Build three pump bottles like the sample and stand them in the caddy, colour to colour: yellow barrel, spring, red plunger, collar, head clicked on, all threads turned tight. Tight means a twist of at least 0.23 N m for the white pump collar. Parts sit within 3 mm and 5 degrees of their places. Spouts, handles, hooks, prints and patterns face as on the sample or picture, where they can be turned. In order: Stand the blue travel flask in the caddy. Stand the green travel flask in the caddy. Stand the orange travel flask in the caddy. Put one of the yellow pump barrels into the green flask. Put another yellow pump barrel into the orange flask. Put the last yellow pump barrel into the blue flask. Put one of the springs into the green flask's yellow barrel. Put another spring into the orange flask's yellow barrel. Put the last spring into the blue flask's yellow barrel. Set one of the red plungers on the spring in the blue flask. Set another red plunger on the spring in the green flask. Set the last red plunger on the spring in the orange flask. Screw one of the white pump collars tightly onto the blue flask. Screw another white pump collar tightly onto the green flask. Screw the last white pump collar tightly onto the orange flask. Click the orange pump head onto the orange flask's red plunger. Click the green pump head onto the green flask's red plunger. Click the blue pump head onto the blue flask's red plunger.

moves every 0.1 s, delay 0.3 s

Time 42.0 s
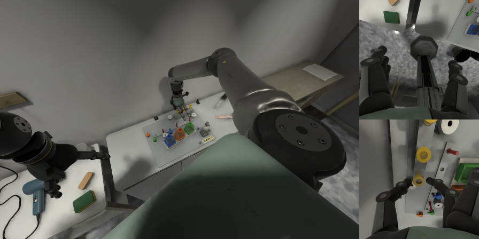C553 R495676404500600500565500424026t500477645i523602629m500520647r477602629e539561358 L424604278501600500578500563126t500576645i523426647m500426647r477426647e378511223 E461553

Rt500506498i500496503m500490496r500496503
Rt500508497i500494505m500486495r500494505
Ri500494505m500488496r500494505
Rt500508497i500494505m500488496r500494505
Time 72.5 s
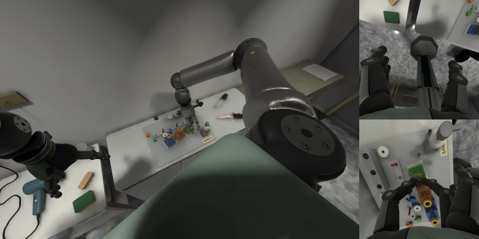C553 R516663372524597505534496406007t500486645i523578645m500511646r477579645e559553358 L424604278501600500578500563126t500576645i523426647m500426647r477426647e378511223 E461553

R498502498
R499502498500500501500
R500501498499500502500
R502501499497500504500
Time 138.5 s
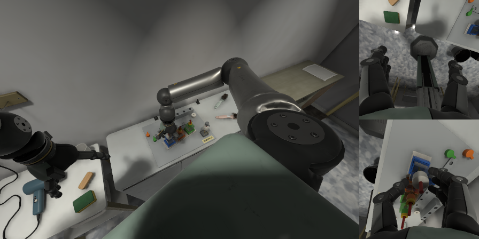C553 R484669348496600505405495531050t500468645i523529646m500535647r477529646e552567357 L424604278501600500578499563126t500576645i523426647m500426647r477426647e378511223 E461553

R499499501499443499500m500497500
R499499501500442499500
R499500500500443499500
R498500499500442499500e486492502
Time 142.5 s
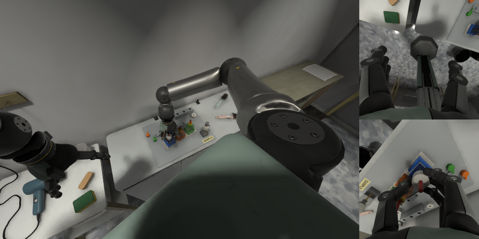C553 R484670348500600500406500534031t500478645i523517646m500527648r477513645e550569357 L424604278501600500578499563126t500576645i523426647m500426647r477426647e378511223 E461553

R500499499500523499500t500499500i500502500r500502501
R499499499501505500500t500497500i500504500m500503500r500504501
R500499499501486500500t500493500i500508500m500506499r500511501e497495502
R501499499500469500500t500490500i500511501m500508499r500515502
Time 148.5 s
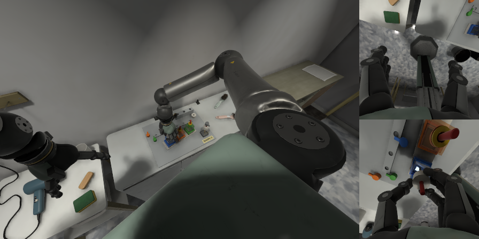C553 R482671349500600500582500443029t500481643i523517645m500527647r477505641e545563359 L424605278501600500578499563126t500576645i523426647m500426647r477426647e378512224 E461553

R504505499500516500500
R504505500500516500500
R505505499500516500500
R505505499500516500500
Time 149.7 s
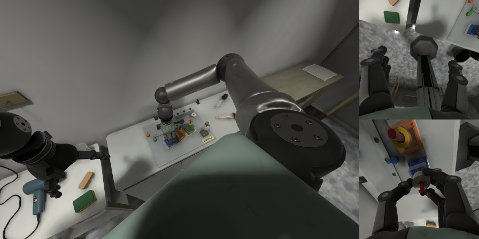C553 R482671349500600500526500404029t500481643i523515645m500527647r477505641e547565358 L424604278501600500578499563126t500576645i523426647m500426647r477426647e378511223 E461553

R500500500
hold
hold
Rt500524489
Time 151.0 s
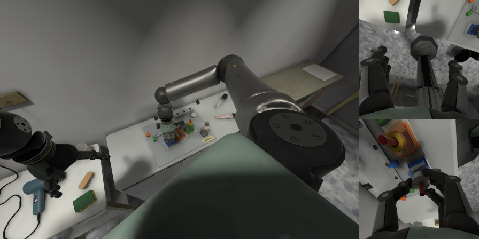C553 R482671350500600500517500401029t500480644i523514644m500527647r477506641e547566358 L424604278501600500578499563126t500576645i523426647m500426647r477426647e378511223 E461553

Rt500523490i500493498m500474492
R503505498500498500500t500510497i500497499m500489498r500500499
R503505498500495500500t500499500i500500501m500500501r500501500
R502502499500496500500i500501500m500501500
R501499499i500499500m500499500
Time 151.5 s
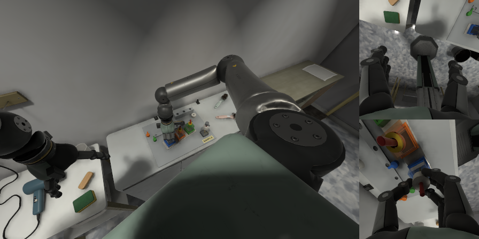C553 R482671349500600499519500402030t500480644i523515645m500528647r477505641e547566358 L424604278501600500578499563126t500576645i523426647m500426647r477426647e378511223 E461553

R500497499i500500499m500499500
Rt500499500i500501500m500500499r500503501
Rt500495500i500507500m500504499r500509502
Rt500489500i500515501m500509499r500521504
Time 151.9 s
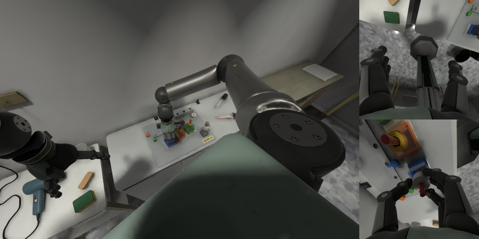C553 R482671349500600499522499402034t500478644i523516645m500529647r477505641e547566358 L424604278501600500578500563126t500576645i523426647m500426647r477426647e378511223 E461553

Rt500489500i500519501m500510499r500530504
Rt500492501i500518501m500507500r500530504
Ri500506501m500501500r500514502
Ri500499501m500497501r500501501
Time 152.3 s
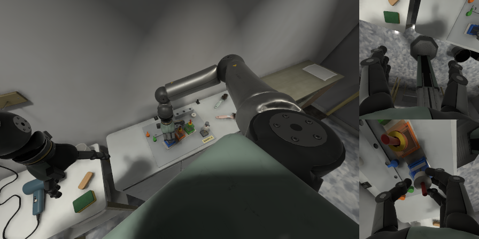C553 R482671349500600499522499402048t500471644i523527646m500536646r477522645e547566358 L424604278501600500578499563126t500576645i523426647m500426647r477426647e378511223 E461553

R500493499i500496500m500496500r500495500
R500484499i500497500m500496500r500495500
R501469500500499500500m500496500
R502455501500498500500m500496500e504472503
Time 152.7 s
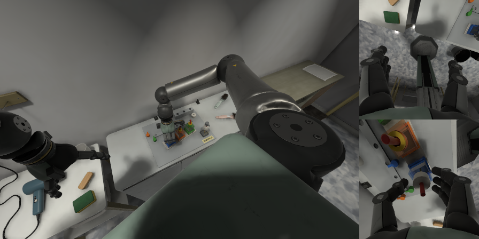C553 R482670349500600499522499402052t500467645i523533647m500537647r477534647e547565358 L424604278501600500578499563126t500576645i523426647m500426647r477426647e378511223 E461553

R505445506501495500500e505454504
R509442511500491499500m500498500e510448501
R516448518500486499500e514454496
R522458526500480499500e521462494
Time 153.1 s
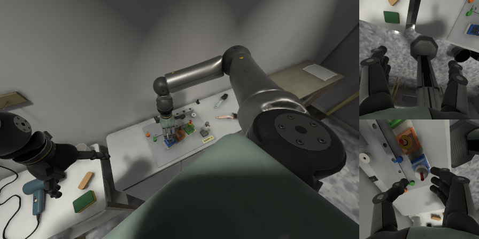C553 R483652351499600500526500403049t500466645i523532647m500533647r477532647e551553359 L424604278501600500578500563126t500576645i523426647m500426647r477426647e378511223 E461553

R526475532499475500500e522475493
R528491536499473500500
R529506536500472500500
R529515537500472500500
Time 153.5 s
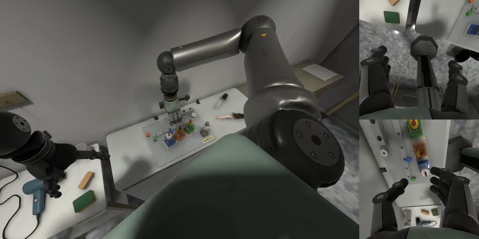C553 R492635362500600500552500415048t500466645i523532647m500532647r477532647e560536357 L424604278501600500578499563126t500576645i523426647m500426647r477426647e378511223 E461553

R527523535500472500500
R527528534501473500500
R525531532501474501500
R525533531501475501500e502521501
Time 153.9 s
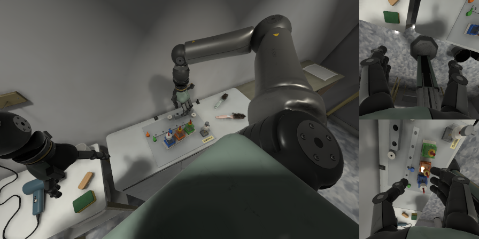C553 R505642380500600499585499447048t500466645i523532647m500532647r477532647e567539355 L424604278501600500578500563126t500576645i523426647m500426647r477426647e378511223 E461553

R524536530501476501500e498525502
R523539529501477500500e493526504
R522541527501478500500e486522505
R521544525500479500500e481524504
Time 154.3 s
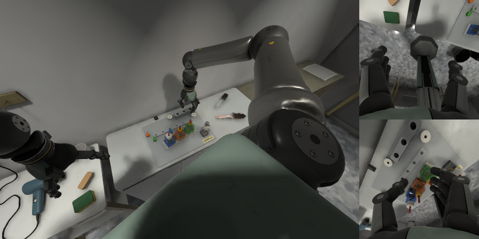C553 R516657394500600499598500480048t500466645i523532647m500532647r477532647e568546355 L424603278501600500578500563126t500576645i523426647m500426647r477426647e378511222 E461553

R516542521501482501500e482527503
R513540516501486501500e481528502
R508530510501491500500e482523501
R504521504501495500500e486516500
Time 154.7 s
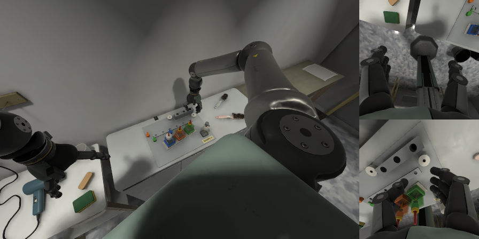C553 R525676405500600499600500509048t500466645i523532647m500532647r477532647e562557357 L424604278501600500578500563126t500576645i523426647m500426647r477426647e378511222 E461553

R501511500
R501505499
R500501498
hold
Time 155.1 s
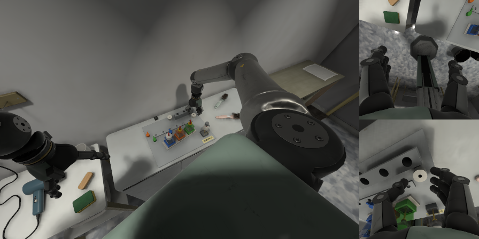C553 R526685407500600500599500516048t500466645i523532647m500532647r477532647e557564357 L424604278501600500578500563126t500576645i523426647m500426647r477426647e378511222 E461553

hold
hold
hold
hold
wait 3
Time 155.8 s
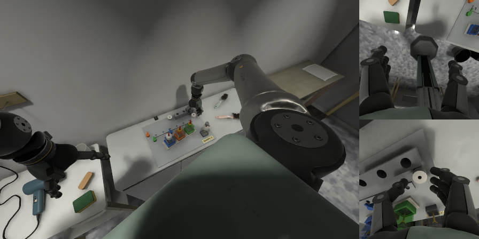C553 R526686407499600500599501515048t500466645i523532647m500532647r477532647e557565357 L424604278501600500578500563126t500576645i523426647m500426647r477426647e378511223 E461553

hold
R500505499
R500511498
R500513498
R500510499t500502500i500498500m500498500r500498500
R500507498t500506500i500495500m500495500r500495500
R500503498t500509500i500492500m500491500r500491500
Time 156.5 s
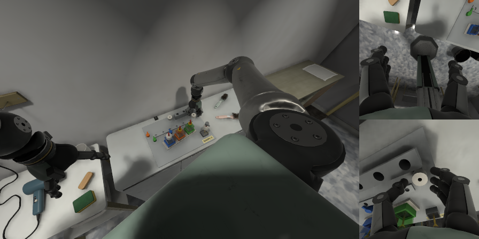C553 R526690407500600500599501515048t500466645i523532647m500532647r477532647e555568357 L424604278501600500578500563126t500576645i523426647m500426647r477426647e378511223 E461553

Rt500511500i500489500m500489500r500489500
Rt500504499i500498500m500498500r500498500
Rt500510497i500495499m500495499r500495499
Rt500517494i500494498m500491497r500493498
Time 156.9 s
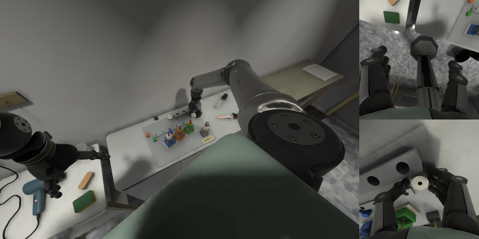C553 R526692407499600500599501515034t500473645i523525647m500525647r477524647e554569356 L424604278501600500578500563126t500576645i523426647m500426647r477426647e378511223 E461553

R500499499t500520492i500491497m500487496r500490497
Rt500517494m500486496
Rt500516494i500493498m500480494r500494498
Rm500478494r500495499
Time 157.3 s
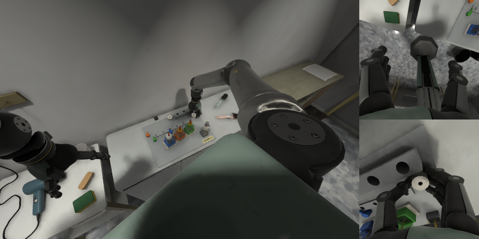C553 R526692407499600500599501515030t500479643i523518645m500528647r477517645e554569356 L424604278501600500578500563126t500576645i523426647m500426647r477426647e378511223 E461553

Rm500477493r500495498
Rt500516495i500498500
R500498498
R500492498
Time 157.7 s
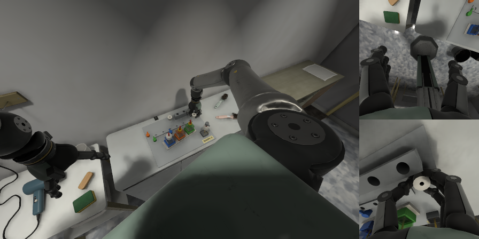C553 R526692407500600500599500515030t500480643i523513644m500528647r477515645e554569356 L424604278501600500578500563126t500576645i523426647m500426647r477426647e378511223 E461553

R500483498
R499468494500499500500
R497457487500497500500
R496450479500495500500
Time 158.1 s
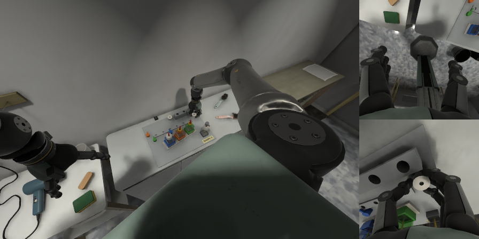C553 R526687407500600500599500515030t500480644i523514644m500528647r477514644e556567356 L424604278501600500578500563126t500576645i523426647m500426647r477426647e378511223 E461553

R495450470500493500500t500515494r500497499
R492452461499491500500
R491459456499490499500
R490465453500488499500
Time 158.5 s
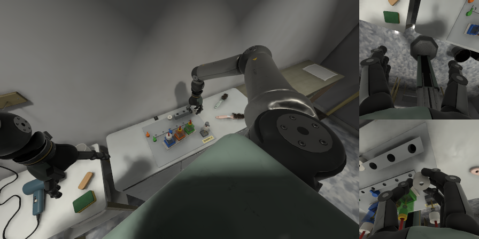C553 R524667397499600501597500524030t500480644i523513644m500528647r477514644e569554355 L424604278501600500578500563126t500576645i523426647m500426647r477426647e378511223 E461553

R490471451499487500500
R491481453499488500500
R492492459499490500500
R495502472499494500500
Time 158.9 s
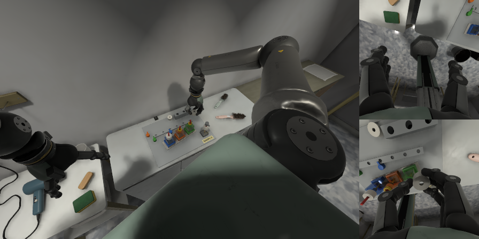C553 R521654379500600500592500539030t500480644i523513644m500528647r477514644e580548351 L424604278501600500578500563126t500576645i523426647m500426647r477426647e378511223 E461553

R497508486499497500500
R499508495
R500505498
hold
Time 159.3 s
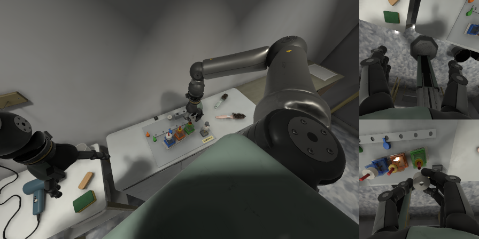C553 R518654367500600500588500548030t500480644i523513644m500528647r477514644e582549350 L424604278501600500578500563126t500576645i523426647m500426647r477426647e378511223 E461553

Rt500514495m500478494r500498500
hold
hold
hold
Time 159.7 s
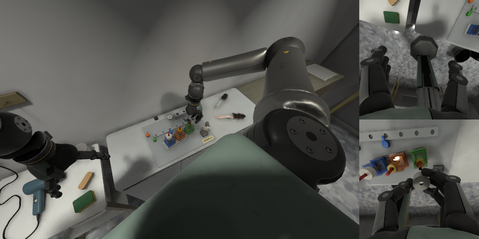C553 R518655367500600499588500548030t500480644i523513644m500528647r477514644e581549350 L424604278501600500578500563126t500576645i523426647m500426647r477426647e378511223 E461553

Rt500513495m500479493
Ri500499499r500498499
Rt500512496m500479494
hold
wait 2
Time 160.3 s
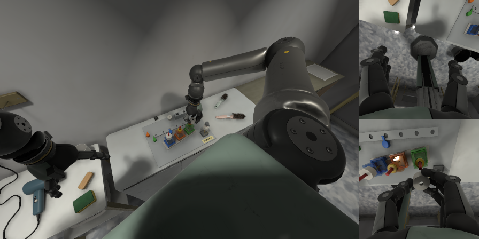C553 R518655367500600499588501548030t500480644i523513644m500527647r477515645e581549350 L424604278501600500578500563126t500576645i523426647m500426647r477426647e378511223 E461553

hold
hold
R499499499501500499500
R498500501e492496504
R497500503502500499500
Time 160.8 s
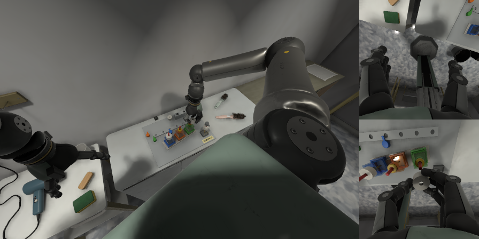C553 R518655367500600499588501548030t500479644i523513644m500527647r477514645e581549350 L424604278501600500578500563126t500576645i523426647m500426647r477426647e378511223 E461553

R497500504502500498500
R498501503502500498500
R497500503502500498500
R498501502
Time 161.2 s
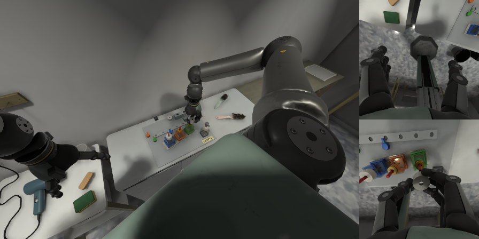C553 R517657369502600502588497548030t500479644i523513644m500527647r477514645e578549352 L424605278501600500578500563126t500576645i523426647m500426647r477426647e377512223 E461553

R498502501
R499504501
R499504500
R499504500
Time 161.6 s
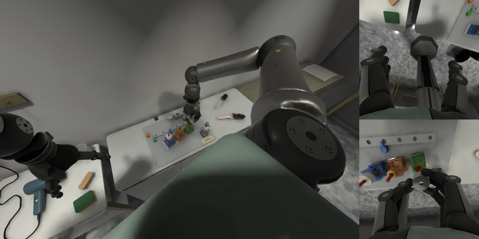C553 R517658370504600503588495548030t500479644i523513644m500527647r477514645e576549353 L424605278501600500578500563126t500576645i523426647m500426647r477426647e378512223 E461553

R499503501
R499503501
R499503500
R499504500
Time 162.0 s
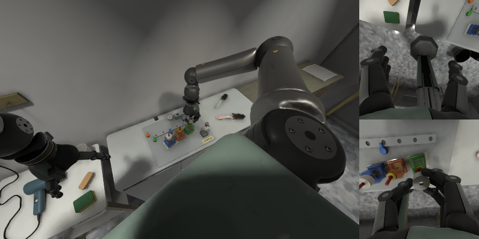C553 R516660371504600503588495548030t500479644i523513644m500527647r477514645e575550353 L424605278501600500578500563126t500576645i523426647m500426647r477426647e377512223 E461553

R500504499
R500503498
R500502499
R500503499
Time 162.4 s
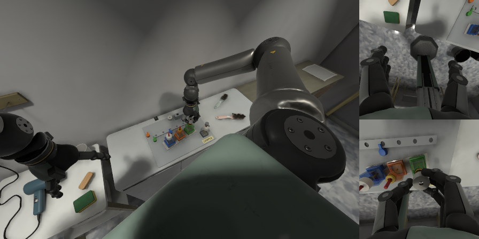C553 R516662372504600503588495548030t500479644i523513644m500527647r477514645e574551354 L424605278501600500578500563126t500576645i523426647m500426647r477426647e378512223 E461553

R500503499e499508500
R500503498
R500504498
R498503499
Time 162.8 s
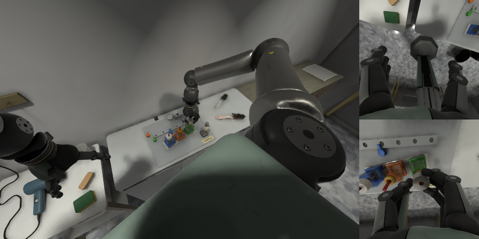C553 R516663372504600503588495548030t500479644i523513644m500527647r477514645e573552354 L424605278501600500578500563126t500576645i523426647m500426647r477426647e378511223 E461553

R499504499
R499504499
R500504499
R500504499t500512496m500479493
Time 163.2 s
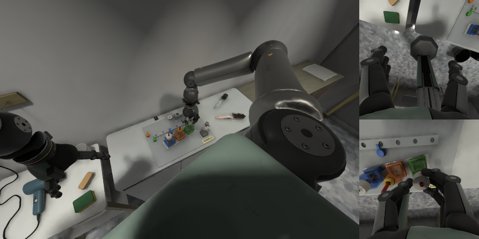C553 R516665372504600503588495548030t500479644i523513644m500527647r477514645e573553354 L424604278501600500578500563126t500576645i523426647m500426647r477426647e378511223 E461553

R500504499
R500504499
R500504499
R500504498
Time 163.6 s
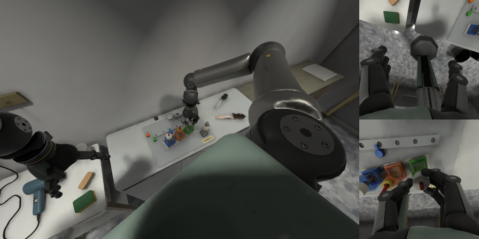C553 R515667372504600503588495548030t500479644i523513644m500527647r477514645e572554354 L424604278501600500578500563126t500576645i523426647m500426647r477426647e378512223 E461553

R500505498
R500503499
R500499498
hold
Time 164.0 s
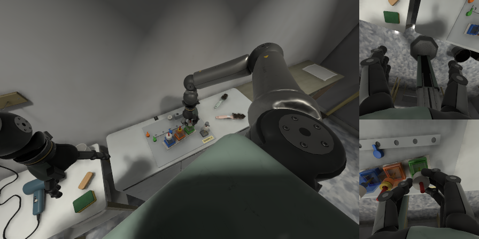C553 R516669372504600503588495548030t500479645i523513643m500527647r477514645e571555354 L424605278501600500578500563126t500576645i523426647m500426647r477426647e378512223 E461553

R500499499
hold
hold
hold
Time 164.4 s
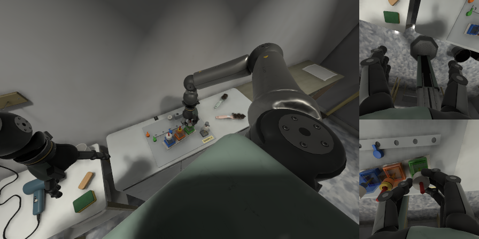C553 R516669372504600503588495548030t500479645i523513643m500527647r477514645e571555354 L424605278501600500578500563126t500576645i523426647m500426647r477426647e378512223 E461553

R499499499501515500500
R499499500501532500500
R499499501500544499500
R500500501500552499500
R501500501500555500500
